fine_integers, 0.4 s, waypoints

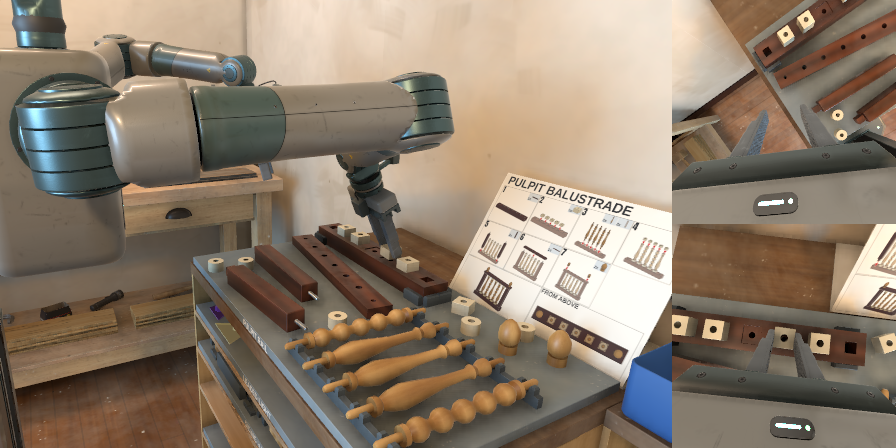R 714 46 86, 44 6 -90, 0 -100 -7, 35. L 539 359 218, 24 -11 -97, -42 -91 0, 60. Base. Camera 33 -869 497, 48 82 -30, 87 -50 3
71375,4572,8598,-29975,236,-6877,3495,53902,35916,21767,29860,-6640,3986,5996,0,0,0

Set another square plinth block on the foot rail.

71265,4637,8301,-29975,224,-6882,2202,53898,35948,21760,29857,-6641,3991,5996,-5,7,2
